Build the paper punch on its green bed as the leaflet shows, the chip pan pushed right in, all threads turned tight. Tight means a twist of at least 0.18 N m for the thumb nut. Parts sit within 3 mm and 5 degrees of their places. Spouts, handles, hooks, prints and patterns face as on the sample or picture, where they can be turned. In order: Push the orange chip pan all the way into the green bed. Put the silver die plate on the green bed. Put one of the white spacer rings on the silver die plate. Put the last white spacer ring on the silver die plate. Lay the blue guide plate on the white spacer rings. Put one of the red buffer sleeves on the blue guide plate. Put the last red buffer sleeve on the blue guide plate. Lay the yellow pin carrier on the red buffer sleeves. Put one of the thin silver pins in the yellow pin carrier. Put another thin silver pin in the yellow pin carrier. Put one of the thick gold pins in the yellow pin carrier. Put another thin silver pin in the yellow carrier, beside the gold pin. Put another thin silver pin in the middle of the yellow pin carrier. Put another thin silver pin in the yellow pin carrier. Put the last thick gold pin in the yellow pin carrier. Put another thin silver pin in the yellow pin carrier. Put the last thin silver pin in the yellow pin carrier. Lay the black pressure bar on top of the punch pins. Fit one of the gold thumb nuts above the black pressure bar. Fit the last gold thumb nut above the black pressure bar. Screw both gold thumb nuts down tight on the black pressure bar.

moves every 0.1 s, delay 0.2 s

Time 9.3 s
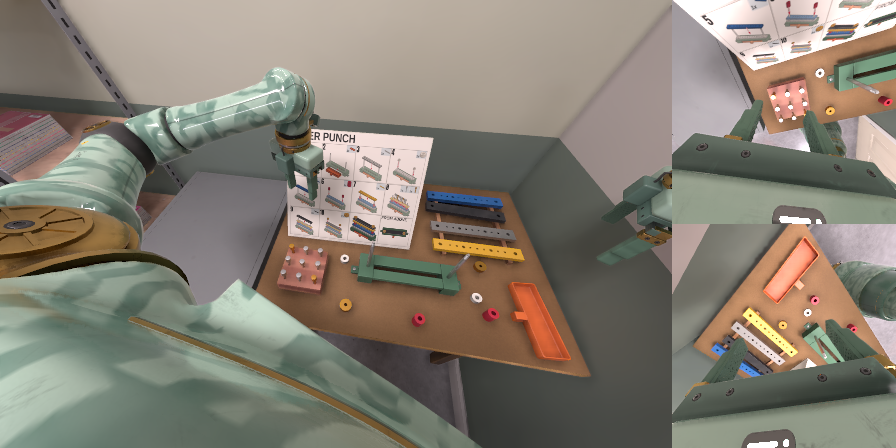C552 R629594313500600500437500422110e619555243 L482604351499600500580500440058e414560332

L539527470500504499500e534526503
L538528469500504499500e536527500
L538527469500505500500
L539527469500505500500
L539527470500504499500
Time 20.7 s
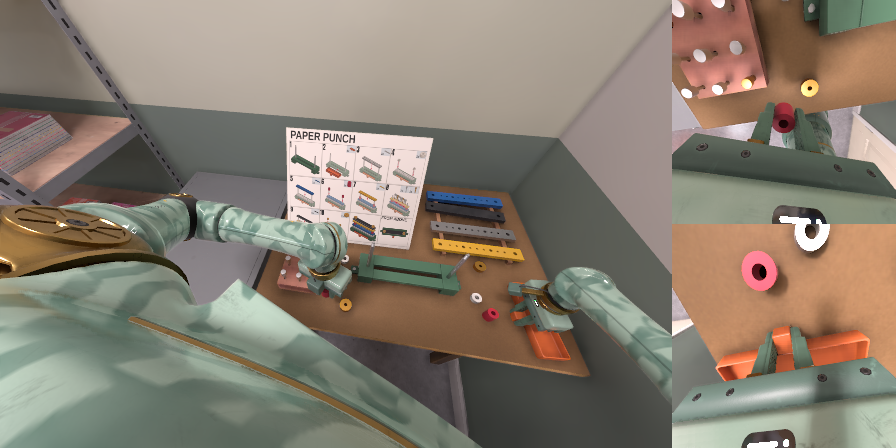C552 R625669297499600500508500600021e612585232 L495644306501600500585500447027e424589323

R500489499
R498476499
R492464497500498500500
R482462494500494500500
R473469490500488500500
R466480488499484501500
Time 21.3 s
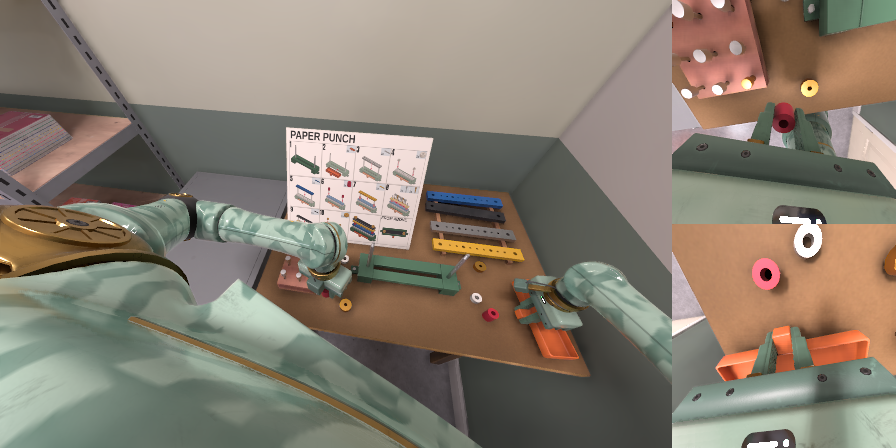C552 R624660297499600500507500600021e616582229 L495644306501600500585500447027e424589322

R462489486499481501500
R461492486499481501500
R461493486500480500500
R461493486500480500500
R461493486499481500500
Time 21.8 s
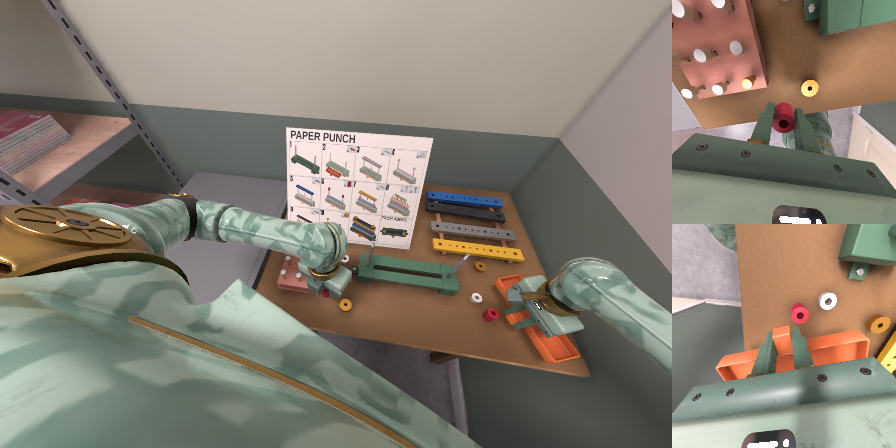C552 R609650291499600500482500598021e620579221 L495644306501600500585500447027e424589323

R460494486499481501500
R461494486500481501500
R461494486500480500500
R461495489499481500500
R460497492499481500500
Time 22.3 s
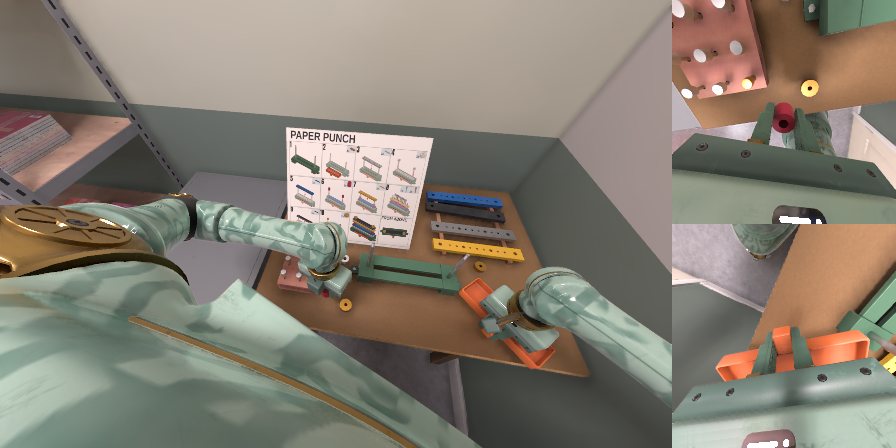C552 R589647284499600500449500586021e620580219 L495644306501600500585500447027e424589323

R459501497500481501500
R460506502500481501500
R464512510500481500500
R468517517500481500500
R473520522500481500500
